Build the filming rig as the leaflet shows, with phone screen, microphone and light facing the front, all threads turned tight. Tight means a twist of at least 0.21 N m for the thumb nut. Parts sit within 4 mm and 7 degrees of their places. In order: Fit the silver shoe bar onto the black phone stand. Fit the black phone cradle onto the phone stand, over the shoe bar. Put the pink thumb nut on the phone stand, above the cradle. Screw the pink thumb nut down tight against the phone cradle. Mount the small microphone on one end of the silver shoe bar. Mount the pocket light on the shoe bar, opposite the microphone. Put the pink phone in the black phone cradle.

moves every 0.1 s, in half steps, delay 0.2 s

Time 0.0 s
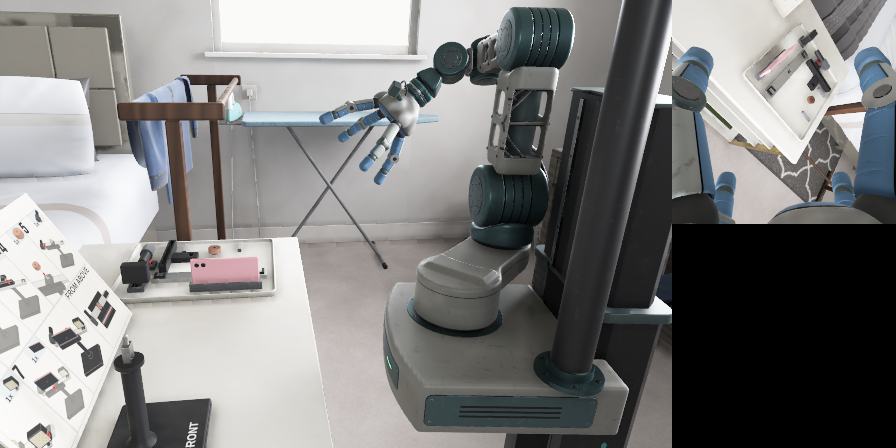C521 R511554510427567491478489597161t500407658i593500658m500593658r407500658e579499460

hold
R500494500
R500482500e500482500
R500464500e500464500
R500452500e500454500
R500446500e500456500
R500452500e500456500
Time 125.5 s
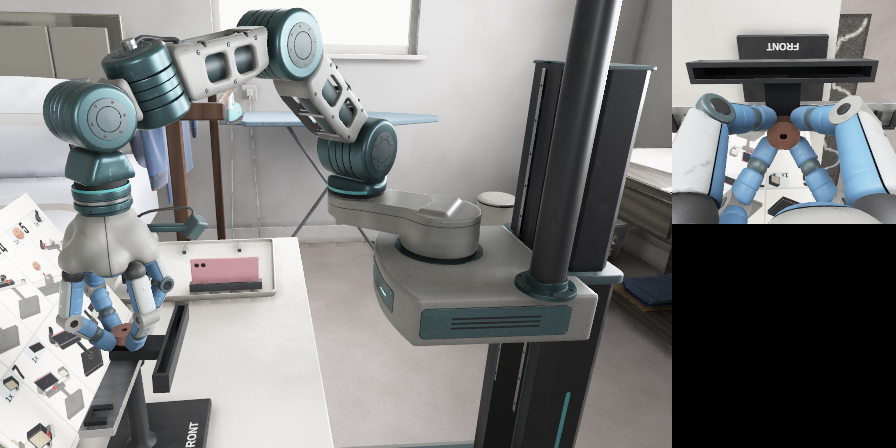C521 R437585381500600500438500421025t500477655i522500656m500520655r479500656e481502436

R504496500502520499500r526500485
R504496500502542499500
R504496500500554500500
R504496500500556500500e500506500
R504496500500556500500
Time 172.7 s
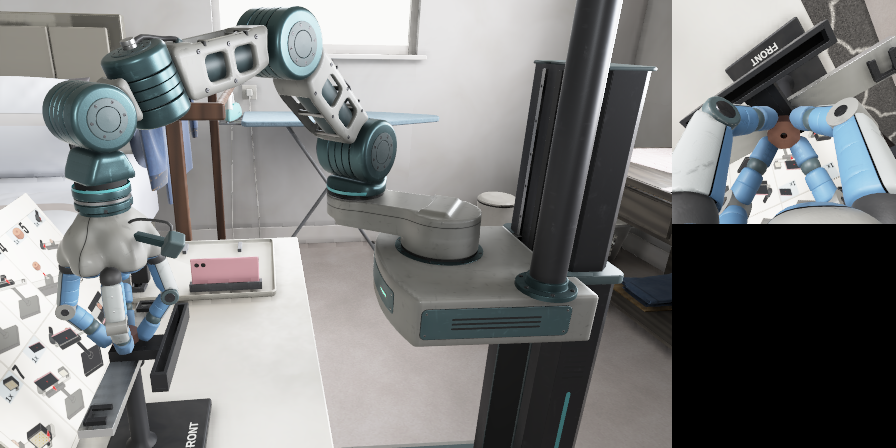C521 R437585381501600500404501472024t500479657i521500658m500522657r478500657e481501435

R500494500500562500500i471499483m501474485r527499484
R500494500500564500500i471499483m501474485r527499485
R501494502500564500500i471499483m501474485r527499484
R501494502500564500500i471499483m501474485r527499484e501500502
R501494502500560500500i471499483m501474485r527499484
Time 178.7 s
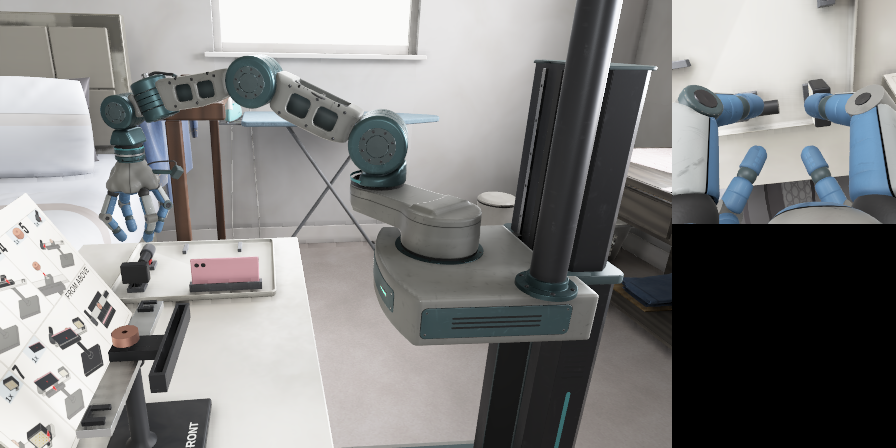C521 R392603509500600499432500427059t500461657i539500657m500539657r461500657e461521498

R494530520
R496520509
R497510499
hold
hold
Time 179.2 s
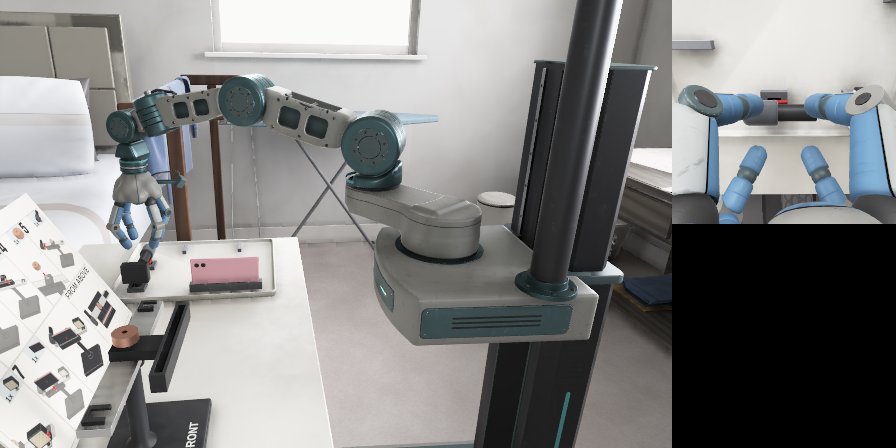C521 R389612518500600500440500420059t500461657i539500657m500539657r461500657e458529502

R500500500
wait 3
R500502500
hold
R500502500
hold
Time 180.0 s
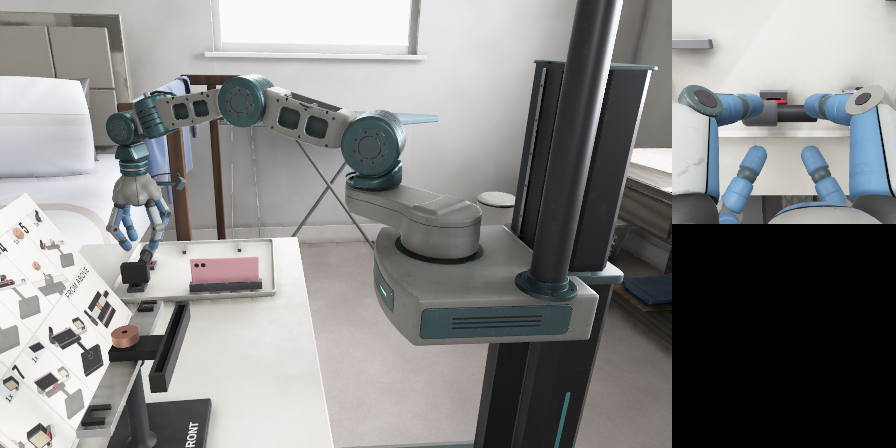C521 R389612518500600500439500420059t500461657i539500657m500539657r461500657e458529501

hold
R502506499
R502516499
R502526499
R500532500
R500534500
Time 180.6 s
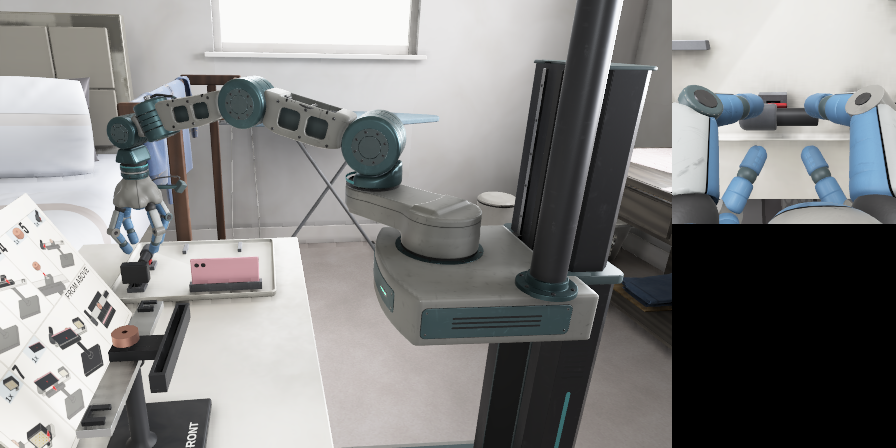C521 R390614518500600500439500420059t500461657i539500657m500539657r461500657e457530502

R500528500
R500520500
R500512500
hold
hold
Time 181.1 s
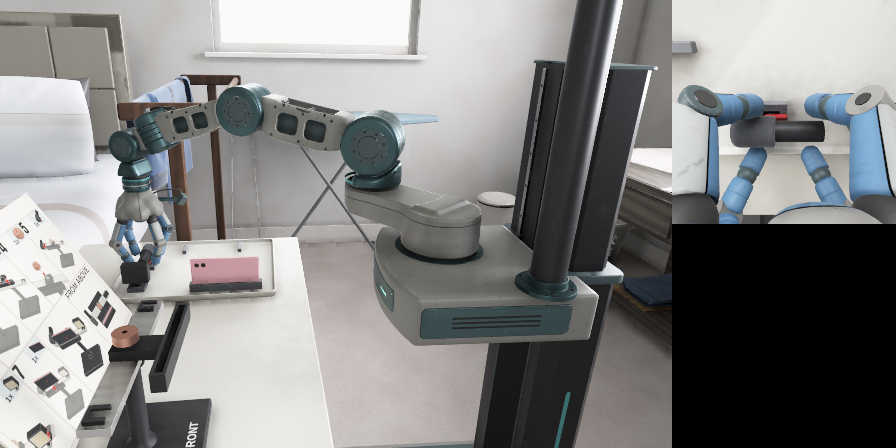C521 R390621518500600500440500420059t500461657i539500657m500539657r461500657e456533502

hold
Rt500505500i496500500m500496500r504500500
hold
Rt500505500i496500500m500496500r504500500
Rt500505500i496500500m500496500r504500500
Rt500505500i496500500m500496500r504500500
Rt500501500i496500500m500496500r499500500
Rt500499500i496500500m500496500r499500500
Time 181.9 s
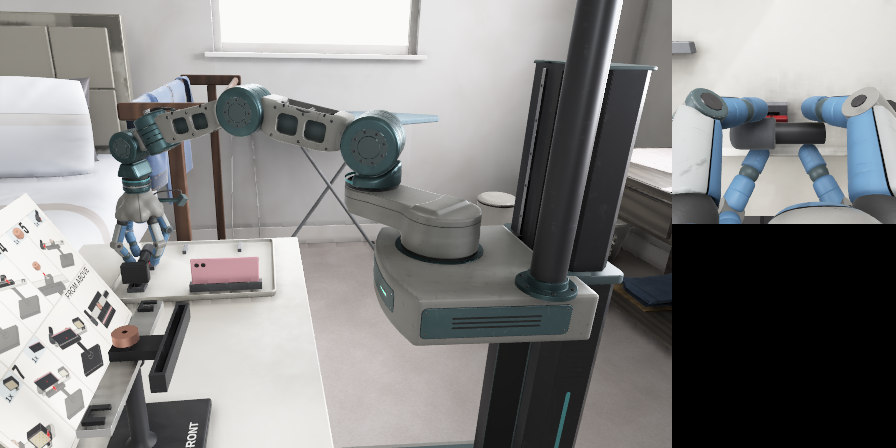C521 R390622518500600500439500420048t500467658i534500657m500534657r465500657e456534502

Ri496500500m500496500
Ri496500500m500496500
Ri496500500m500496500
Ri496500500m500496500
Ri496500500m500496500
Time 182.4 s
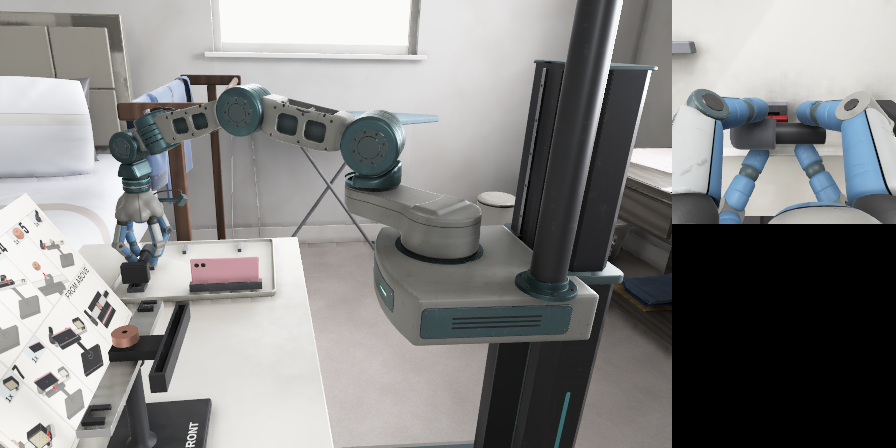C521 R390622518500600500439500420043t500466658i528500657m500528657r465500658e456534502

Rt500501500i501500500m500499500r501500500
Rt500506498i494500497m500494497r508500498
Rt500510496i487500494m500487494r515500495
Rt500513495i481500492m500482492r519500493
R500494500m500483492e501504502
R500484500i484500493e504500502
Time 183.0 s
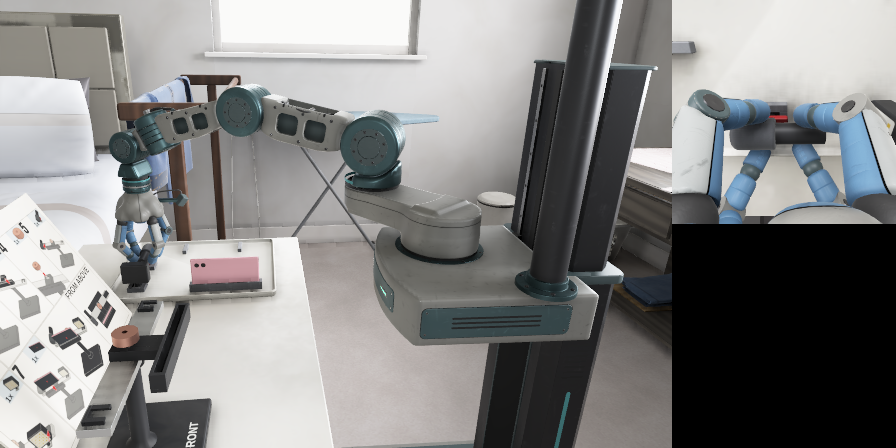C521 R390622518500600500439500420037t500469657i525500656m500525657r467500657e456534502

R501468497i485500493
R502448492
R513438471
R524436440
R532442414501502497500
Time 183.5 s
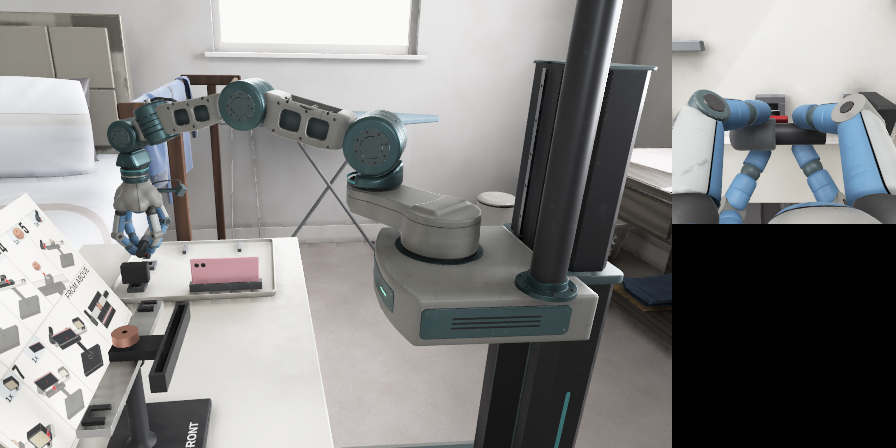C521 R390614517499600500439500420036t500470657i524500656m500525656r468500657e458531502

R536450402501506497500
R537458397499514498500
R540460397499524498500e536452459
R539462396499530498500e536462459
R536464395499532498500
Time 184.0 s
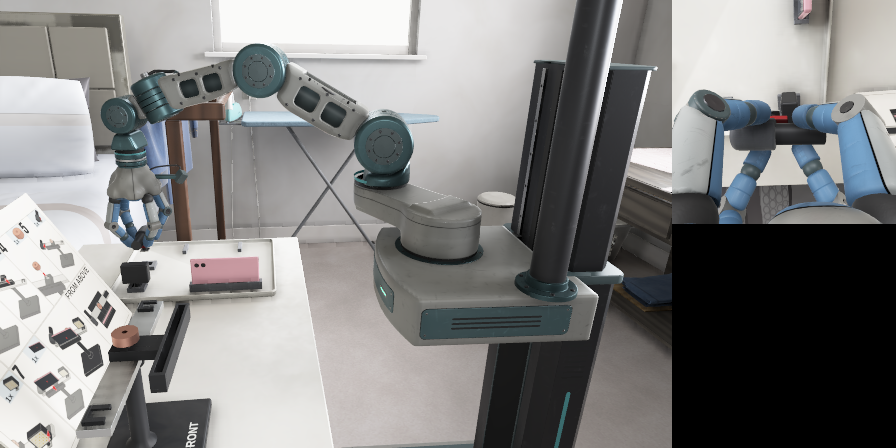C521 R399600494500600501434500425036t500470657i524500656m500525656r468500657e466514493

R536466395497534499500
R537468392497532499500
R537468392499532498500
R535468393499532498500
R535470393499532498500t500510496i485501493r517501493
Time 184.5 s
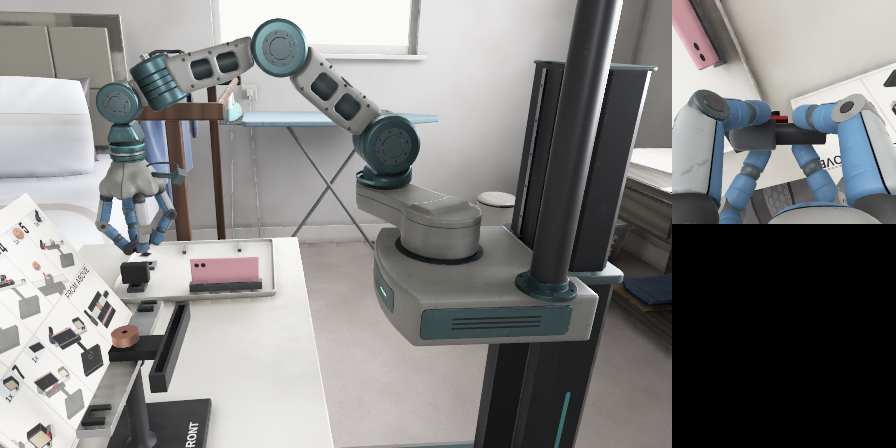C521 R409591467500600500415500447036t500470657i524500656m500525656r468500657e475504482

R538470394499532498500e519484458
R537472392500532500500e518490456
R535472393500532500500
R535472393499532498500i485501493r517501493
R534474392499532498500i485501493r517501493
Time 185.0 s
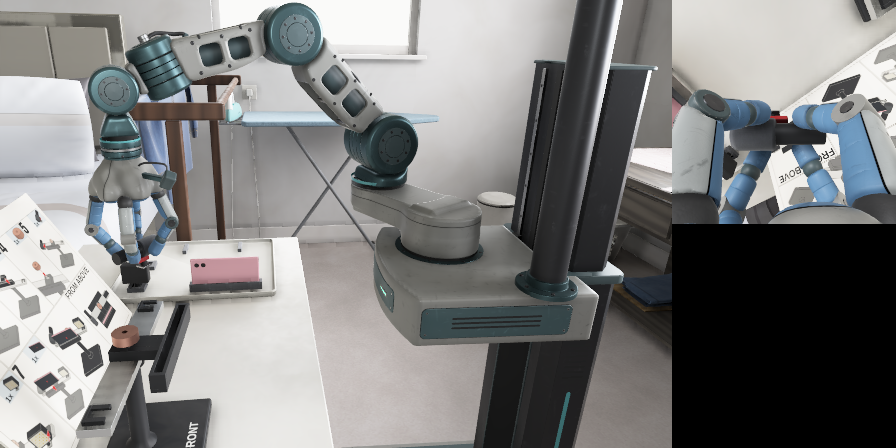C521 R418584439500600500403500474036t500470656i524500656m500525656r468500657e480498470

R534474392500532500500i485501494r517501493
R534474392500532500500i485501494r517501493
R532476393498532501500i485502493r517502493
R532478393499532498500i485502493r517502493e496510444
R533478390499532498500i485502493r517502493e496512441
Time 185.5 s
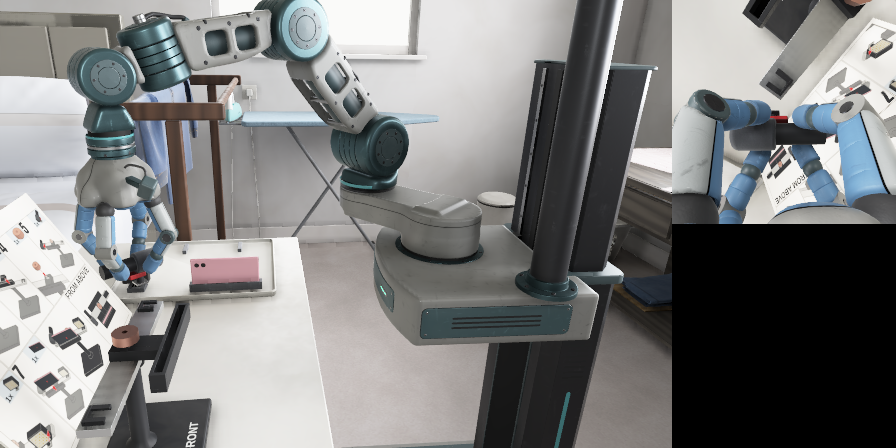C521 R428576408500600500400500505036t500470656i524500657m500525656r468500657e482496454

R533482390500532500500t500510497i485502493r517502493e498512436
R533484390500532500500i485502493r517502493e498510433
R533486390500532500500i485502493r517502493e497514427
R531492391498532501500i485502493r517502493e496520425
R530498392498530501500i485502493m501484493r517502493
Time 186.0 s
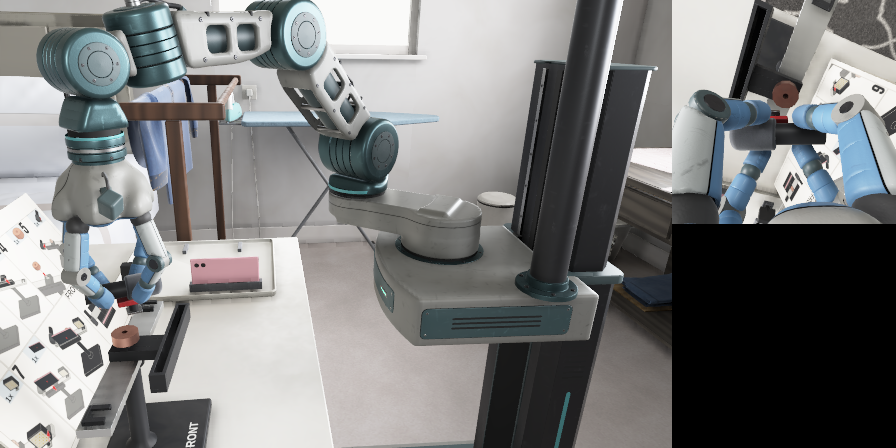C521 R437572380500600500406500534036t500470657i524500656m500525656r468500657e481499436

R527508403500528500500i485502493m501484493r517502493
R523520415500526500500i485502493m501484493r517502493
R518528437498520501500i485502493m501484493r517502493
R511532460498516501500i485502493m501484493r517502493
R505532481498512501500i485502493m501484493r518502493
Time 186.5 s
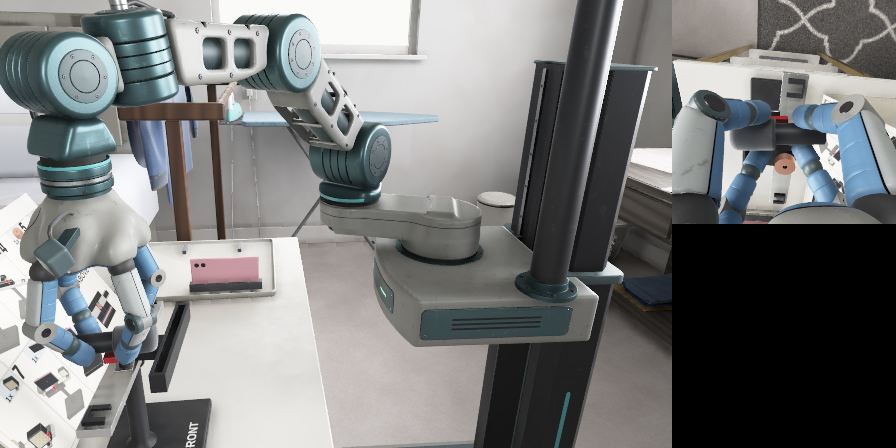C521 R443574358500600501416500554036t500470657i524500656m500525657r468500657e481504420

R501526490500508500500i485502493m501484493r518502493
R501514497i485502493r518502492
R500504500i485502493r518502492
Ri485503493m501484493r518503493
Ri485503493m501484493r517503493
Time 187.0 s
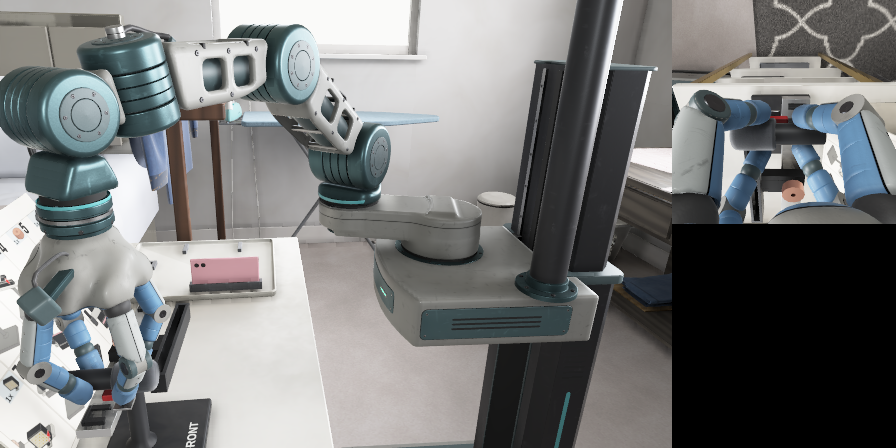C521 R444580353500600500420500561036t500470657i524500656m500525657r468500657e480508415

Ri485503493m501484493r517503493
Ri485503493m501484493r517503493
R498504501500502500500i485503493m501484493r517503493
R497508499i485503493m501484493r517503493
R494512499502504499500i485503493m501484493r517503493
R493514500503504498500i485503493m501484493r517503493
R493514500i485503493m501484493r517503493
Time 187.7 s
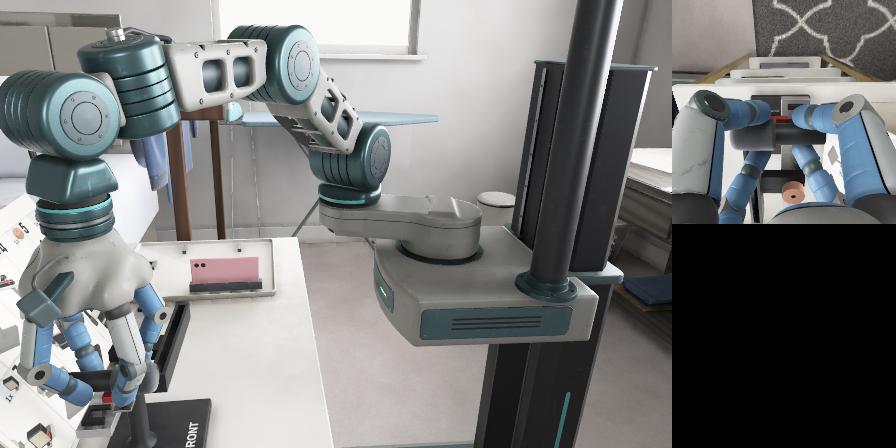C521 R444581354500600500421500561036t500470657i524500656m500525657r468500657e480508415

R493510500i485503493m501484492r517503492
R494504499i485503493m501484492r517503492
R493500497i485503493m501484493r517503493
R492500498i485503493m501484493r517503493
Ri485503493m501484493r517503493
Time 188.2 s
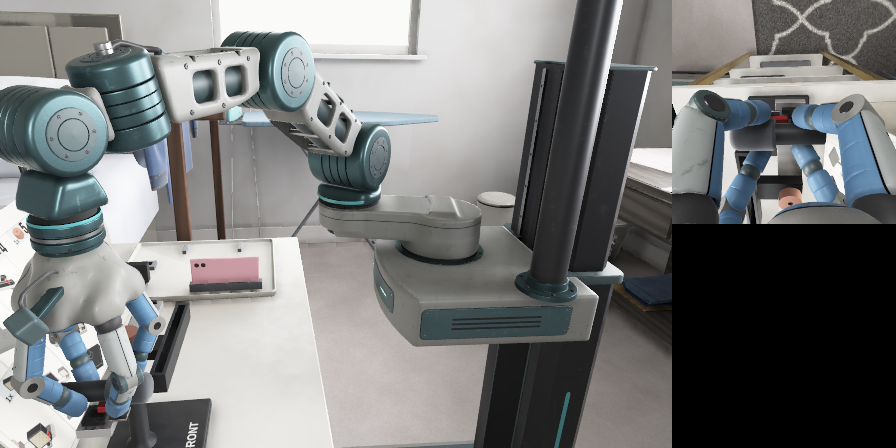C521 R442584353501600502422500563036t500470657i524500656m500525656r468500656e479510413

R497500502i485503493m501484492r517503493
Ri485503493m501484492r517503493
Ri485503493m501484492r517503493
Ri485503493m501484493r517503493
Ri485503493m501484493r517503493
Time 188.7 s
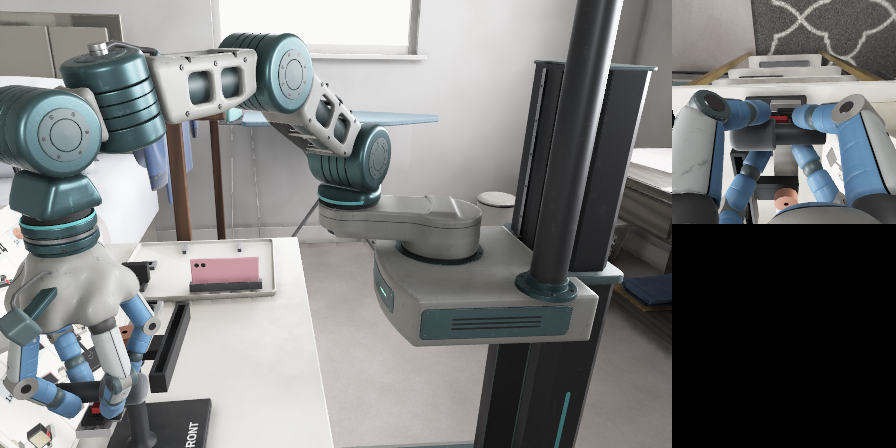C521 R441584353501600502422500563036t500470657i524500656m500524656r468500656e478510413

R497500499i485503493m501484493r517503493
R490500499i485503493m501484493r517503494
R485500498i485503493m501484493r517503494
R483500499i485503493m501484493r517503494
R486500497i485503493m501483493r517503493
R490500499i485503493m501483493r517503493
R494500499i485503493m501483493r517503493
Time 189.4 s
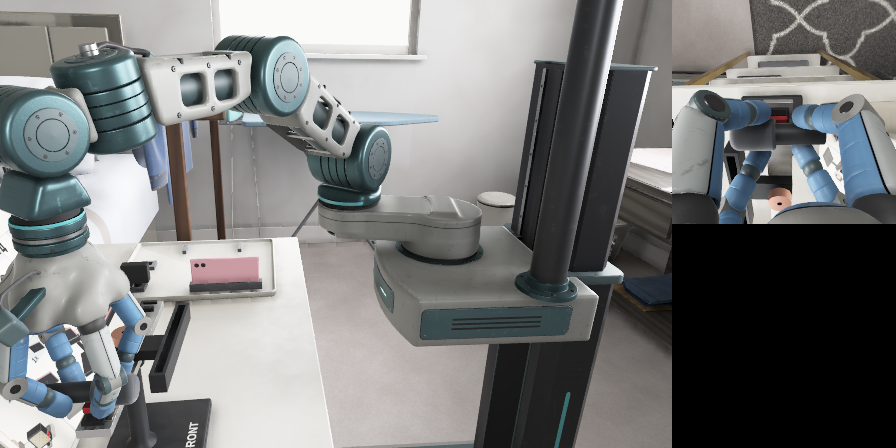C521 R438584353501600502422500563036t500470657i524500656m500525656r468500657e477511412

R497500499t500509496i485503493m501483492r517503493
Ri485503493m501483492r517503493
Ri485503493m501483492r517503493
Rt500509497i485503493m501483492r517503493
Rt500507498i488503495m501487494r513503495
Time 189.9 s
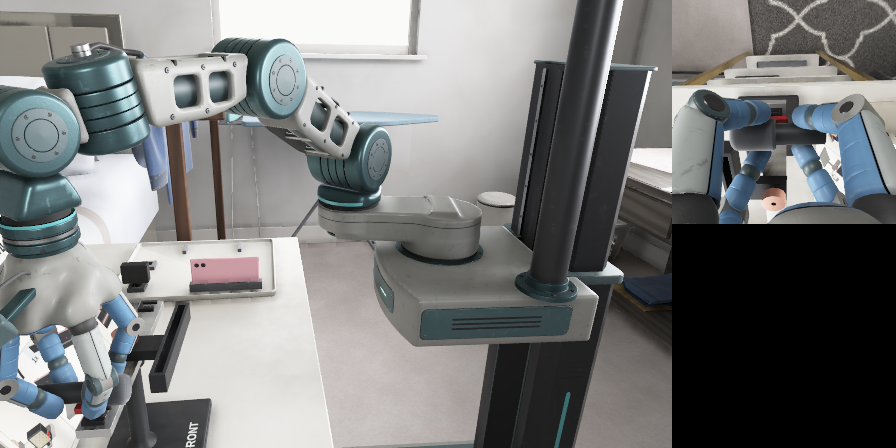C521 R437584353501600502422500563036t500470656i524500656m500525657r468500656e476512411

Rt500502499i496501498m500496498r504501498
Rt500499500i501500500m500501500r499500500
Rt500497500i503500500m500503500r497500500
Rt500495500i505500500m500505500r495500500
Rt500493500i512500500m500512500r493500500
Ri512500500m500512500
Rt500499501i508500501m500508501r499500501
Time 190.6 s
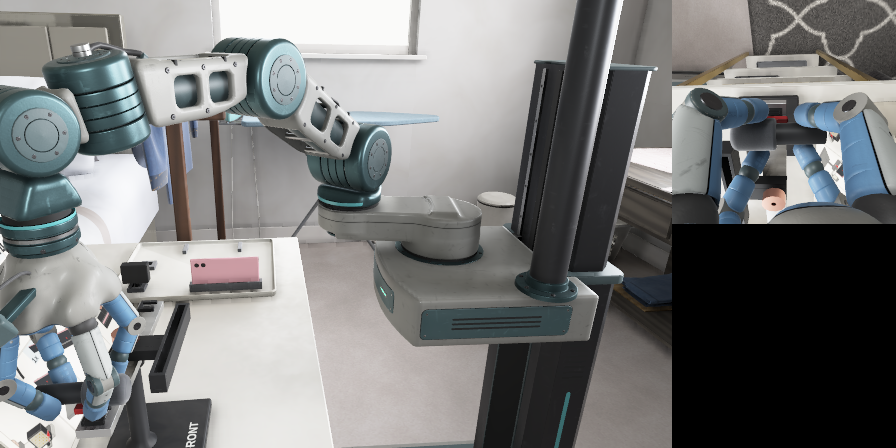C521 R437584353501600502422500563043t500466657i527500657m500528657r465500657e476512411

Ri503500501m500502501r502500501
hold
R500496500m500499500
R501488502
R500476504
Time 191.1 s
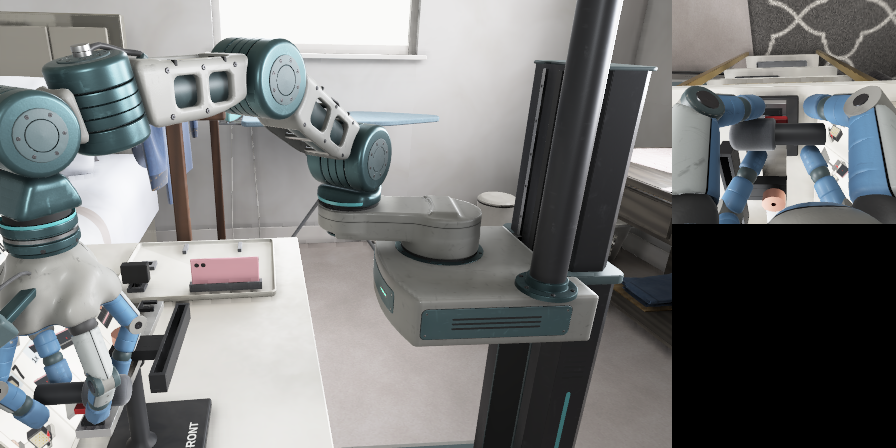C521 R437584353501600502422500563056t500463658i538500658m500538658r462500657e476512411

R502454515
R501434528500498500500e506476525
R503424550504488500500e517460527
R503424569510476501500
R504436578514462500500
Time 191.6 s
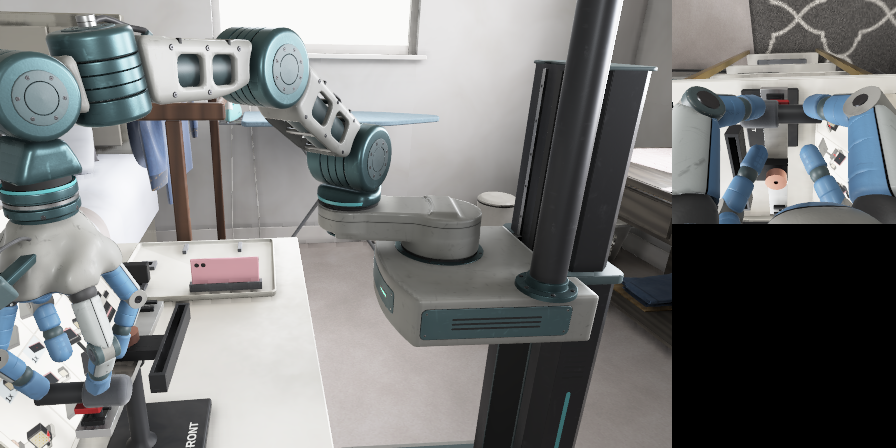C521 R437573357501600502421499561055t500463658i538500658m500537658r462500658e478506416

R506450581518454503500
R505460588521448503500
R507466599524442504500
R509472610525438503500
R506480616528438504500
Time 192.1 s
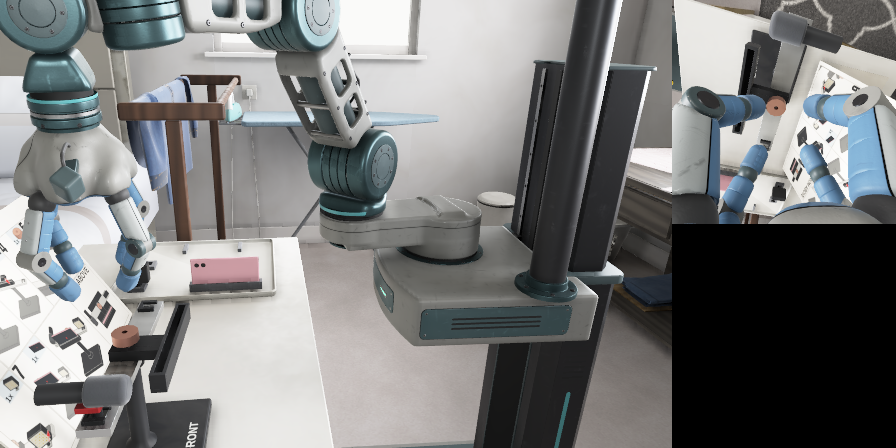C521 R437558375497599512406494533055t500463658i538500658m500537658r462500658e488490415

R501486615528440504500
R498490614528440504500
R496494615525440503500
R494498615524438501500
R492502613524438501500
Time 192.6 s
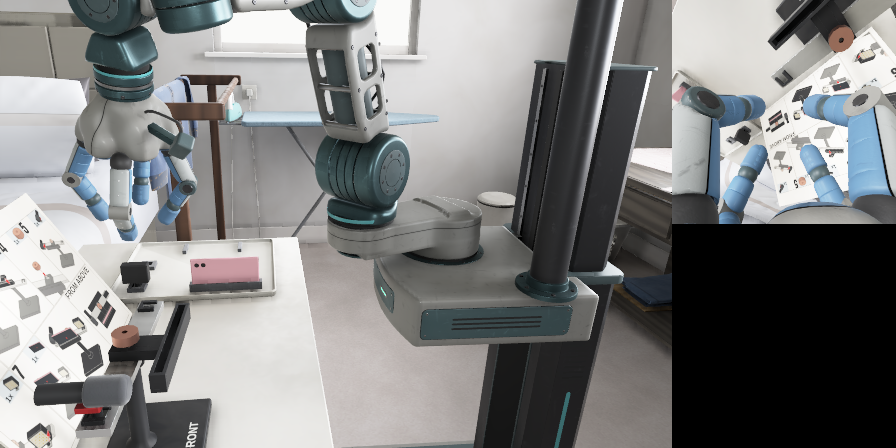C521 R437552403483595526403489477055t500463658i538500658m500537658r462500658e500482424

R490506612524440501500
R488510613523440502500
R487514612523440502500
R483520609523440502500
R481524606521440503500
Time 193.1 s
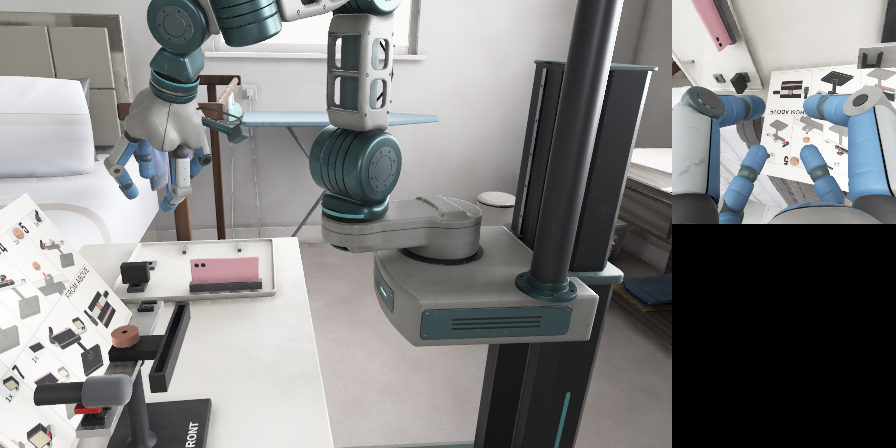C521 R433553436463588531434499425055t500463658i538500658m500537658r462500658e514480452

R479530607521440503500
R477536606523440502500
R473542601523440502500
R469548597520440502500
R466554594520440502500e483486553
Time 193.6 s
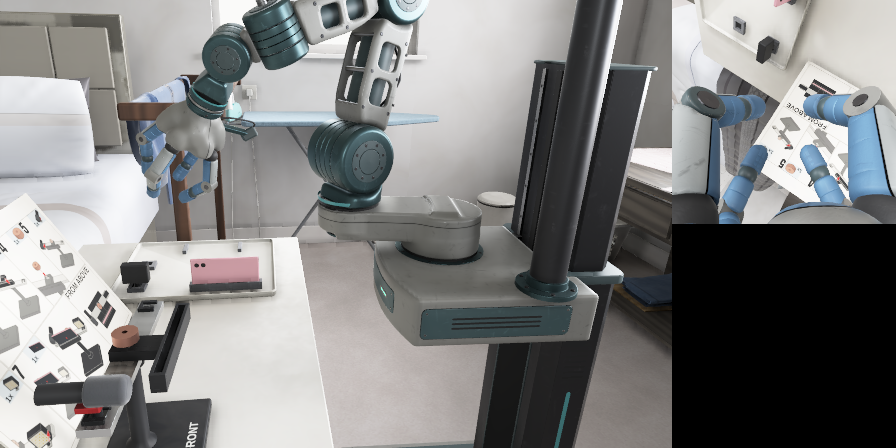C521 R428560461448582524477514404055t500463658i538500658m500537658r462500658e523482469

R463560589521440503500e455484561
R459568582521440503500e432492566
R455574572521440503500e417506563
R451582561520440502500
R447588552520440502500
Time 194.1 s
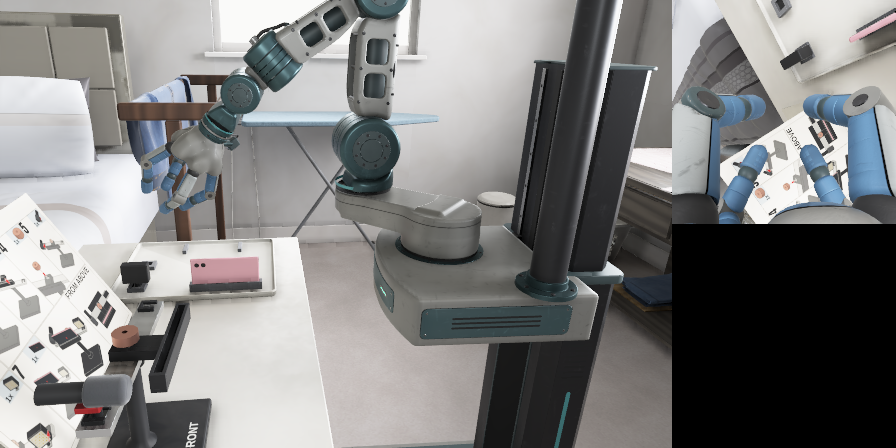C521 R418575483438578508529533410055t500463658i538500658m500537658r462500658e516480483

R447588540515452502500
R451582528509472504500
R459572514504488502500
R465560505
R475542501
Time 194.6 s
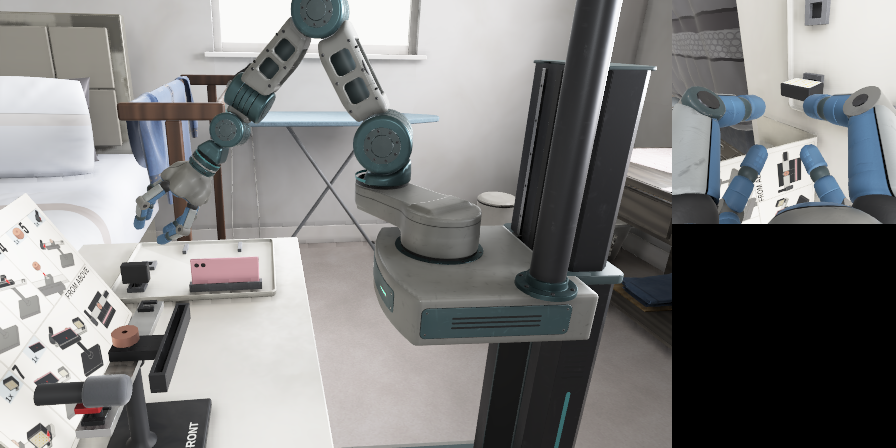C521 R406596495437577491563545437055t500463658i538500658m500537658r462500658e491489496

R484526501
R493514500
hold
hold
R499500498
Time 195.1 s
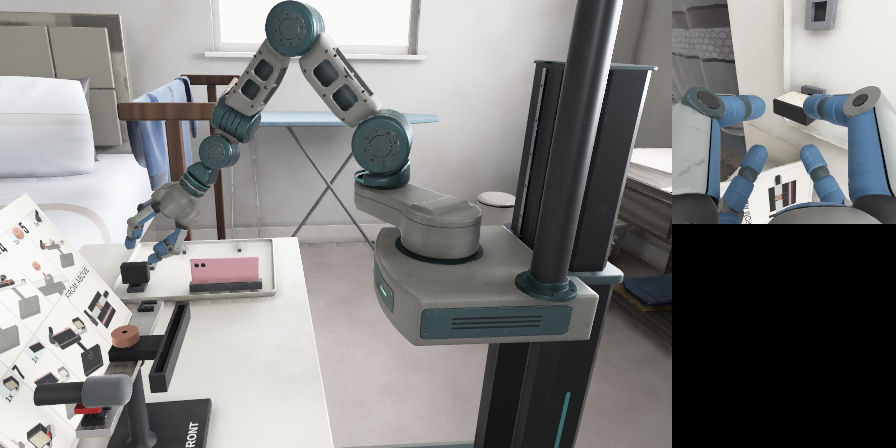C521 R400606495436577491564545438055t500463658i538500658m500537658r462500658e481496498

hold
hold
Rt500501500i498500500m500498500r501500500
R497506499t500503499i494500499m500495499r505500499
R492514498t500512496i482500494m500482494r518500494
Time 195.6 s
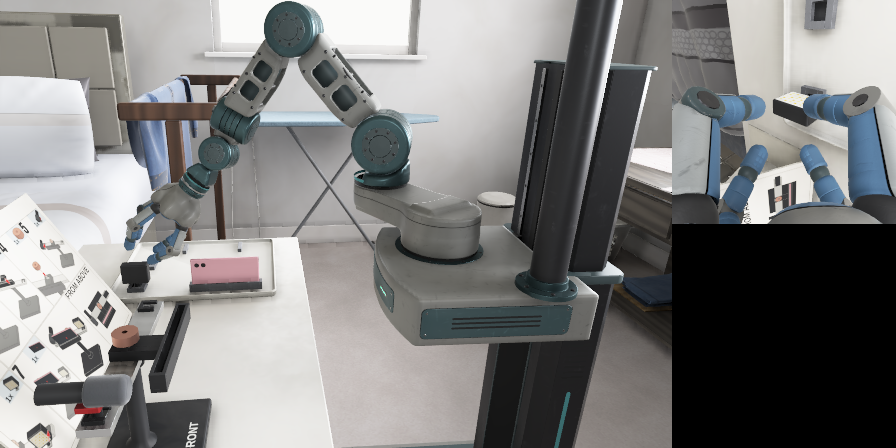C521 R400606495436577491564546438055t500463658i538500658m500537658r462500658e481496498

R485528498t500504499i494500498m500494498r506500498
R479538497t500511497i484500494m500484494r516500494
R476542496t500496502i507500503m500507503r494500503
R477540498t500496502i507500503r493500503
R480540498i511500505m500512505
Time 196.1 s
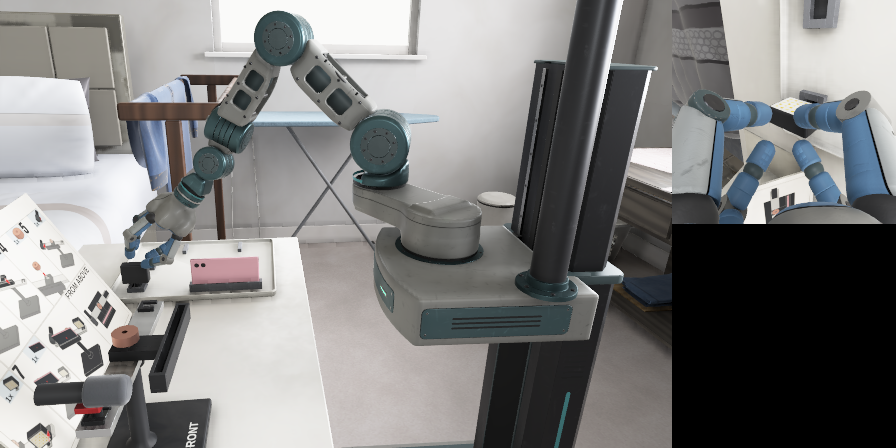C521 R396612495436576491564546438031t500473655i523500653m500523653r477500653e475501498

R477540498i508500503m500510504
R489518497i503500501m500503501
R497506499i500500499m500499500
R497504499i499500499m500498499
hold
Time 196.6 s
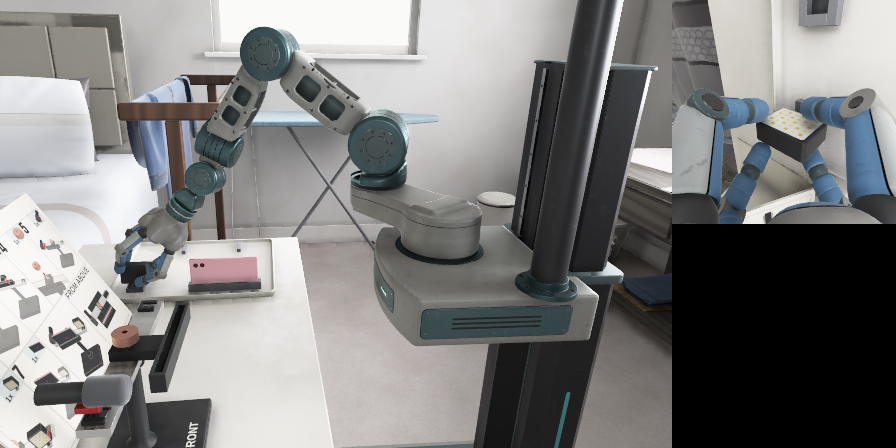C521 R392619494436577491564545438048t500467657i534500658m500535658r467500657e469507498

hold
hold
hold
Rt500505500i496500500m500495500r504500500
hold
Rt500505500i496500500r504500500
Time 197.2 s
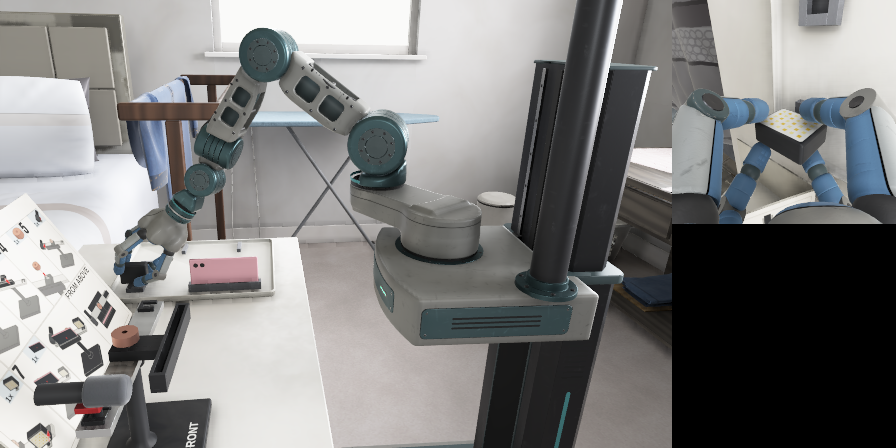C521 R392620494436577491564546438047t500467657i533500657m500533657r467500657e469507498

Rt500505500i496500500m500495500r504500500
Rt500505500i496500500m500495500r504500500
Rt500499500i496500500r499500500
Rt500502499i499500499m500498499r501500499
Rt500506497i493500497m500492496r508500497
Rt500512495i487500494m500486493r516500494
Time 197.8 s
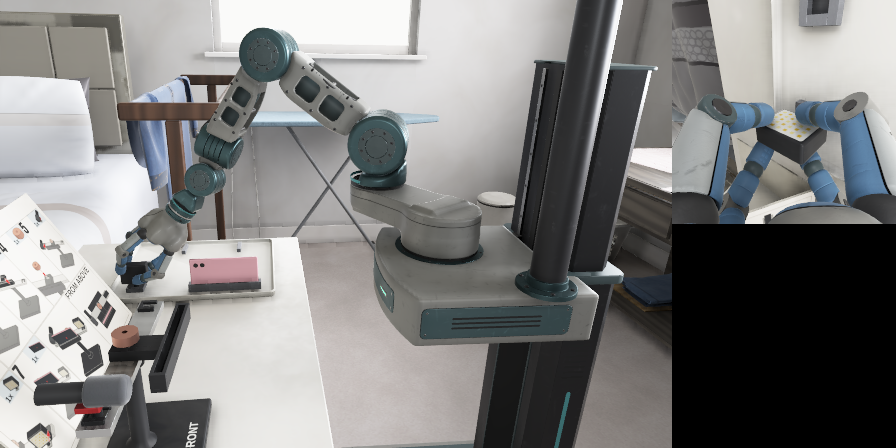C521 R392620494436577491564546438034t500474658i528500657m500527658r472500658e469507498

Rt500513494i482500492m500482491r519500492
R500494500t500512495m500483492
R501486502i484500493
R502470499
R502452496
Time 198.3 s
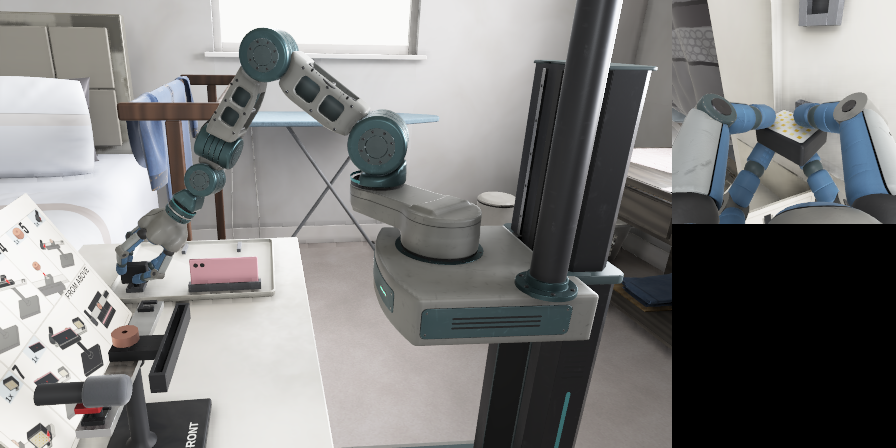C521 R392619494436577491564546438030t500476656i526500656m500525656r474500657e470506498

R511442476500508500500
R526442446500522500500
R537448416499536498500
R541454404502544499500
R545460402502548499500
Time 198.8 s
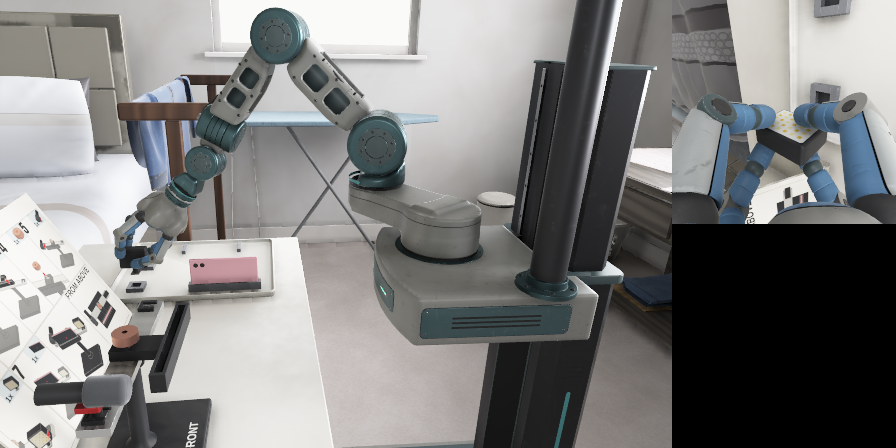C521 R395608490436576495559545433030t500476656i526500656m500525656r474500657e476497491

R548462402502550499500
R548462402500552500500
R548462402501552502500
R549462404503552501500
R549462404502552499500
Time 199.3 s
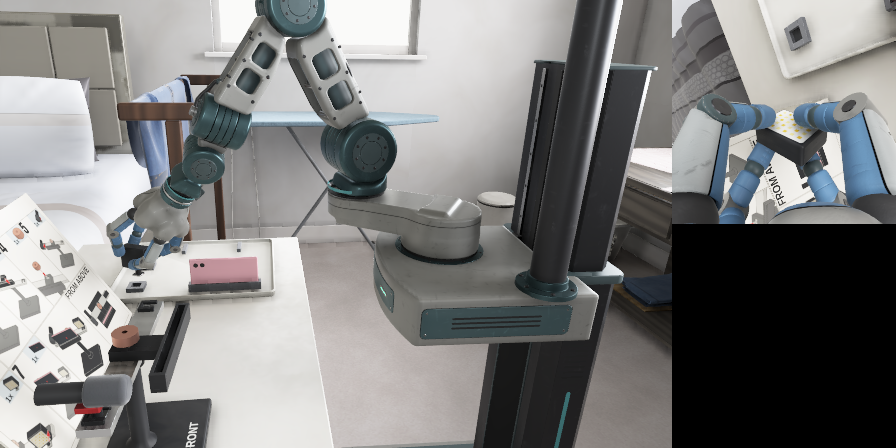C521 R408596463440577523524545414030t500476656i526500656m500525656r474500657e484486454

R549462404502552499500
R550462406502552499500
R550464406502550499500
R550464406500550500500
R551464407500550500500
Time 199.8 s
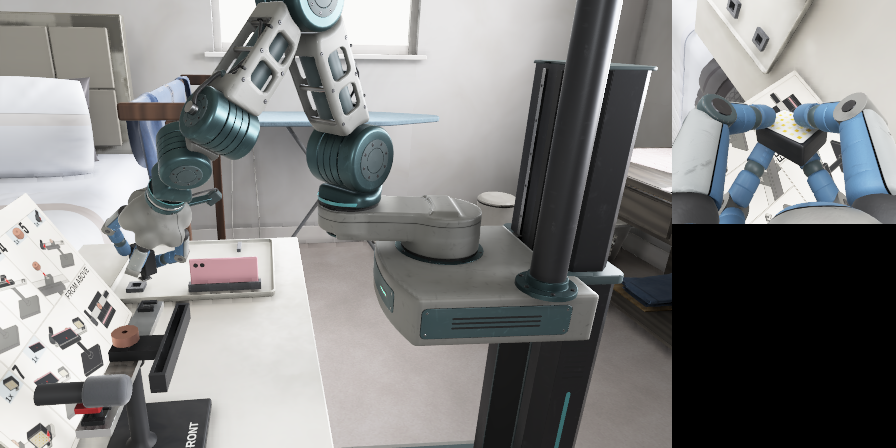C521 R420587442455577546488545412030t500476656i526500656m500525656r474500657e488486435

R549464413502550499500
R546470419502544499500
R541478430500538500500
R535488443500532500500
R528498454502526499500
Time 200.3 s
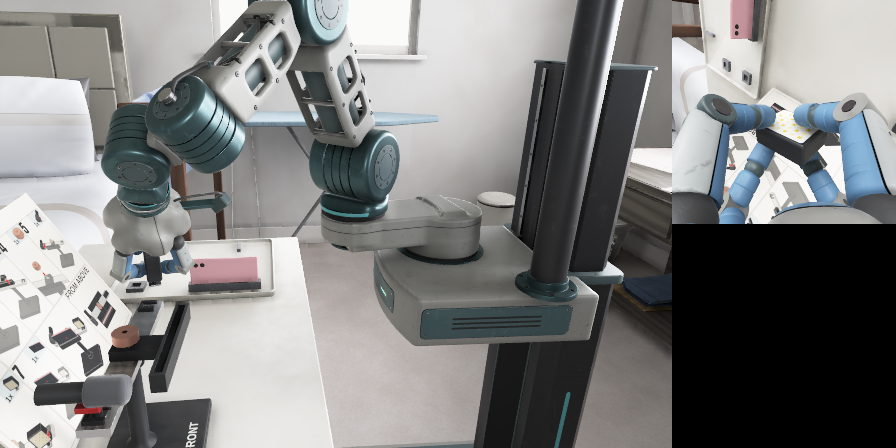C521 R433578420477577560453545425030t500476656i526500656m500525656r474500657e489490413

R519508470502518499500
R509512485500512500500
R505510497
R500504500500502500500
hold
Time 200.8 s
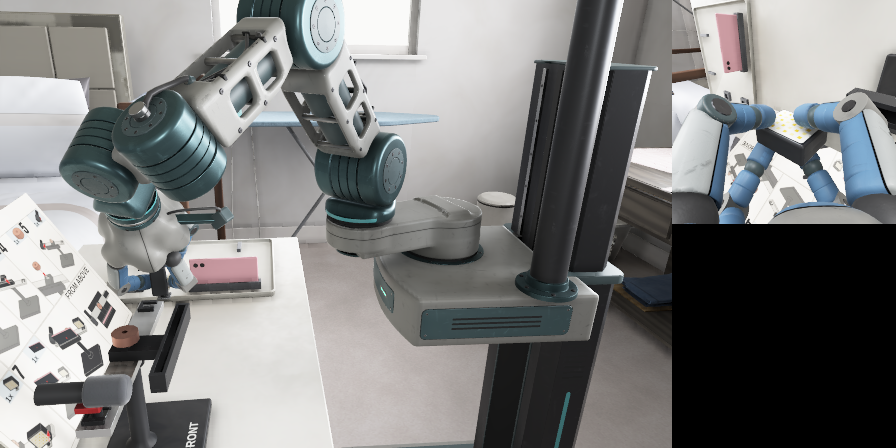C521 R440578410491576564438546436030t500476656i526500656m500525656r474500657e488496401

hold
hold
R500504500500502500500
R500508500500504500500
R498512501498504501500
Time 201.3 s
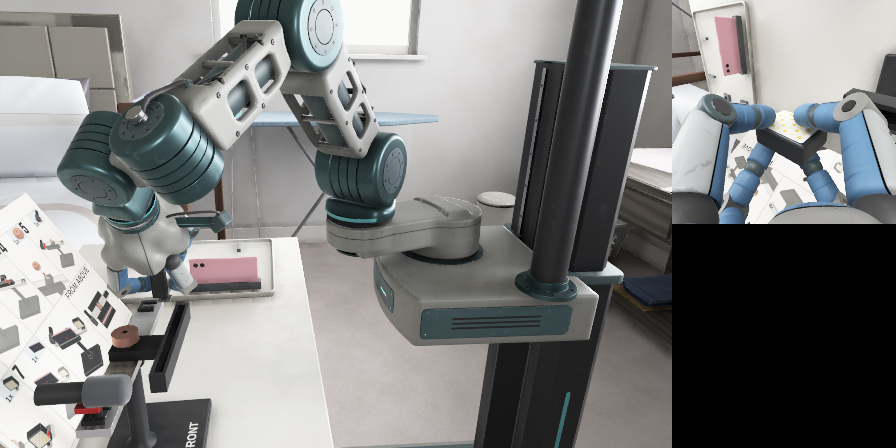C521 R440578410491576564437546437030t500476656i526500656m500525656r474500657e488497401

R497514502499506503500
R496512500t500510496m499483492
R494508499
R494504499m499483492
R493502500m499483493
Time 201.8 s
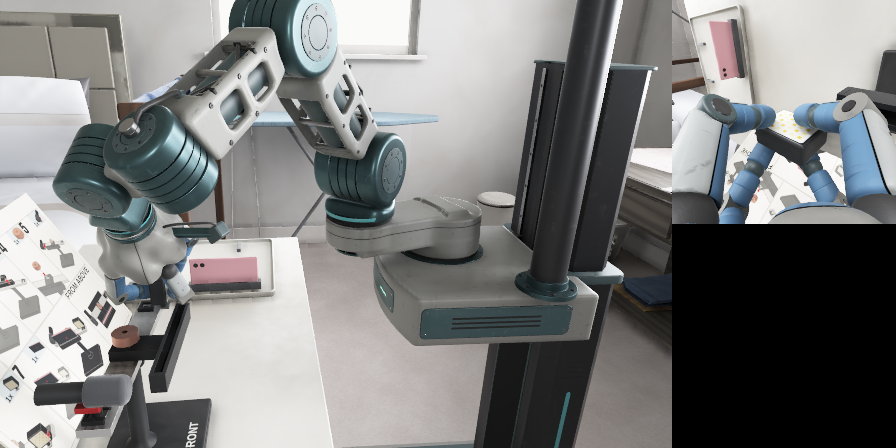C521 R439581410493576564434545439030t500476656i526500656m500525656r474500657e486498400

R492502498m499484493
R493502500
Rm499484492
Rm499484492
Rm499484493
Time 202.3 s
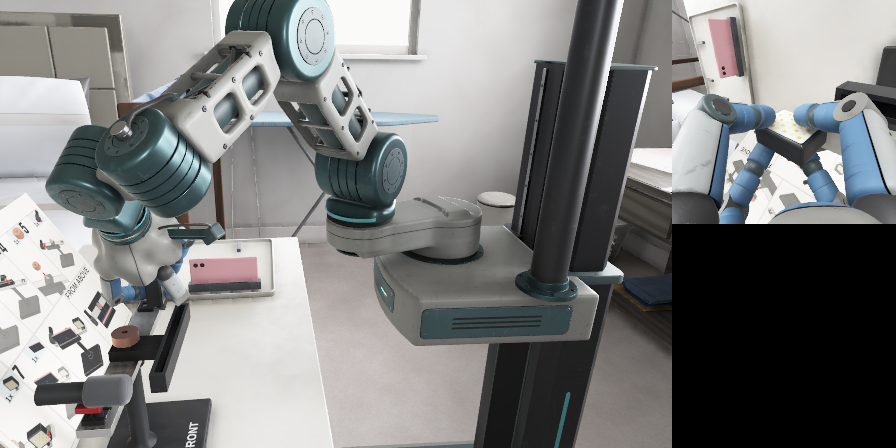C521 R438581410493576564434545439030t500476657i526500656m500525657r474500657e485499400

Rm499484493
Rm499484493
R494500499m499484493
R487500498m499484493
R483500499m499484492
R483500499m499484492
R486500500m499484492
R490500499m498484493
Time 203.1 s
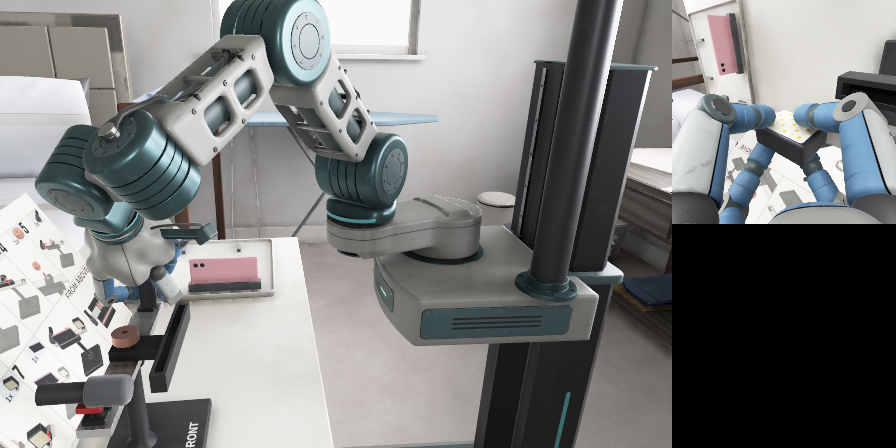C521 R435581409493576564434545439030t500476657i526500656m500525657r474500657e484500399

R493500500i485499493m498484493
Ri485499493m498484493r518499492
Ri485499493m498484493r518499492
Ri485499493m498484493r518499492
Ri485499493m498484493
Rt500508497i488499495m499488495r513499494
Rt500503499i496500498m500496498r505500498
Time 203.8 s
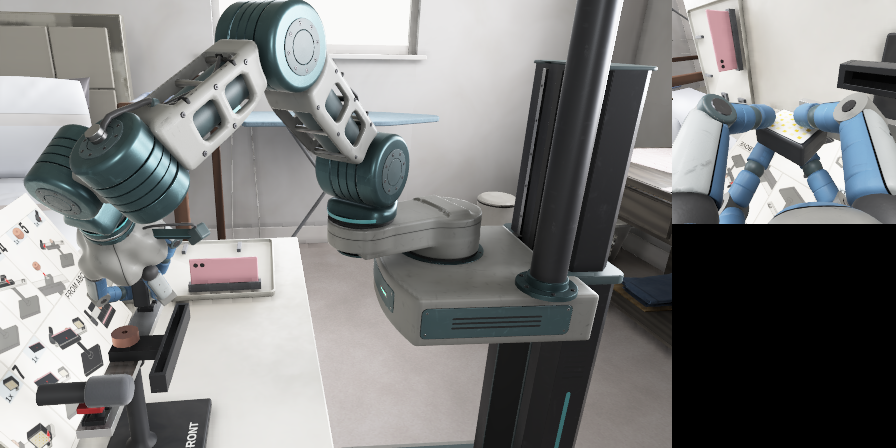C521 R434581409493576564434545439032t500475657i527500656m500526657r473500657e483502398

Rt500499500i501500500m500501500r499500500
Rt500497500i503500500m500503500r497500500
Rt500497500i503500500m500503500r497500500
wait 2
Ri501500500
hold
Rr501500500
R501498497
R502490496499500506500
